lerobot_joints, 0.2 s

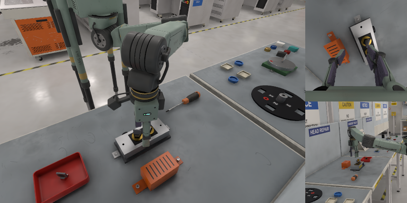R joints -33 105 82 87 75 99 57, 759 -115 120, -1 0 -100, -92 40 1, 61. Torso joints 604. Base. Camera 1000 -266 499, -60 44 -67, 56 83 4
{"j1.pos": -33.1, "j2.pos": 105.2, "j3.pos": 81.7, "j4.pos": 86.9, "j5.pos": 74.7, "j6.pos": 99.2, "j7.pos": 57.5, "grip.pos": 51, "t1.pos": 604.1, "forward.pos": 0.0, "left.pos": 0.0, "turn_left.pos": 0.0}

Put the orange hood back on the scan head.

{"j1.pos": -26.2, "j2.pos": 104.2, "j3.pos": 86.3, "j4.pos": 71.8, "j5.pos": 77.1, "j6.pos": 98.1, "j7.pos": 51.6, "grip.pos": 62, "t1.pos": 604.1, "forward.pos": 0.1, "left.pos": 0.0, "turn_left.pos": 0.0}
